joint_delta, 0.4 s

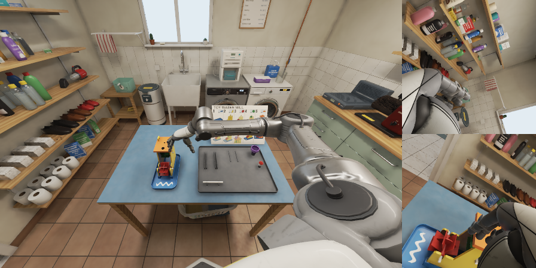R joints 51 60 -59 118 65 -51 15, 601 -150 1056, -2 4 -100, 59 81 2, 104, tips 9 -10 133, 25 112 135, 7 113 135, -12 113 131. L joints 36 135 -53 135 -55 -30 -81, 508 352 1469, 69 -71 16, -72 -64 26, 104, tips 9 10 133, 25 -112 135, 6 -113 135, -11 -113 131. Torso joints 871. Base. Head -26 41. Camera 130 -36 1579, 68 -33 -65, -43 -90 0

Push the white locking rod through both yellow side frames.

R356539541568309509714500t500500500i500500500m500500500 L499500501500502499499500 B500500500 E501500
